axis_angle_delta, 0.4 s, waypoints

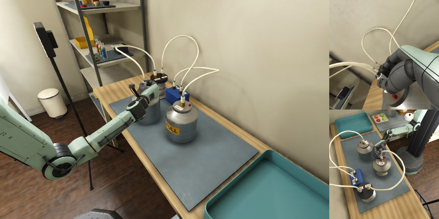R 723 70 263, 48 87 -11, 88 -48 1, 15, tips 20 38 148, 28 72 151, 7 72 149, -13 52 68. Base. Camera 126 -522 712, 63 48 -61, 60 -80 -2

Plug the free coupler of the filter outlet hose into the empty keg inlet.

position: -0.1 0.2 -1.1; rotation: -0.83 -0.56 -0.03 2.0; gripper: 0.0; thumb: 0.4 3.8 -1.7; index: -0.2 -2.4 -1.0; middle: -0.1 -1.8 -0.9; ring: 0.0 0.0 -0.1
base: 0.0 0.0 0.0
